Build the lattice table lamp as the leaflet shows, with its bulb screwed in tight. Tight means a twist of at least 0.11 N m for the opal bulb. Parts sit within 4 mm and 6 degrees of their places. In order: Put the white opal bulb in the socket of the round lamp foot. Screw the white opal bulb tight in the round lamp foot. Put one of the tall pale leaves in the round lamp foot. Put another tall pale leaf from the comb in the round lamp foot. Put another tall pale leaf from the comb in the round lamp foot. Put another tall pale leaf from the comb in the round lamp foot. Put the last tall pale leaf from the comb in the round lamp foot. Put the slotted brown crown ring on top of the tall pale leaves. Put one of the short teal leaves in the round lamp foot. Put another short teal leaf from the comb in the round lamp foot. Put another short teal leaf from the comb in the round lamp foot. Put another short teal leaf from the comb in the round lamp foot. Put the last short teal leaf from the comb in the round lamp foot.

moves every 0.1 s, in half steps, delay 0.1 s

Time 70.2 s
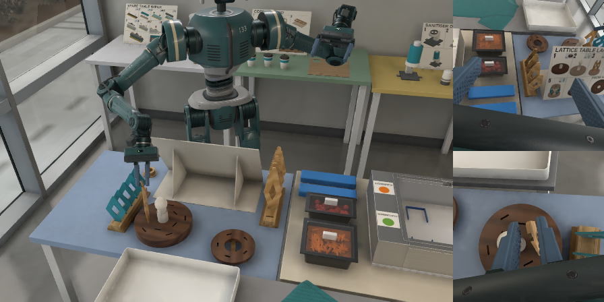C534 R421708516505576436400500493021e377667614 L586628601459550424412500547110e616659690

R529458521503492500500
R552470527502486501500
R579476534503478502500
R596478541503472502500
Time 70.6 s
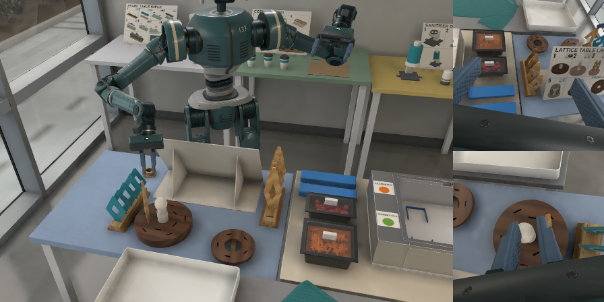C534 R430698522510577437401500485021e376664614 L586628601459550424412500547110e616659690

R604478544504470501500
R604480544504470501500
R604480544503470502500
R604478544503470502500
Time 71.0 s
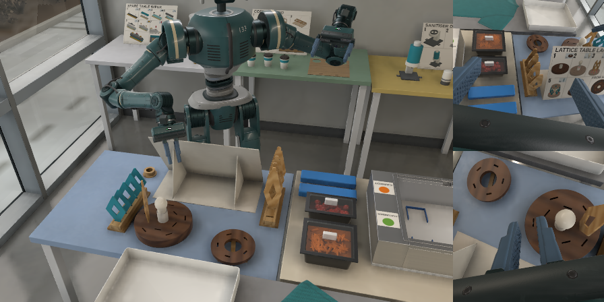C534 R452693531522579443407499464021e381667609 L586628601459550424412500547110e616659690

R605478545503468502500
R603478545503468502500
R603478548503468502500
R601480547503470502500
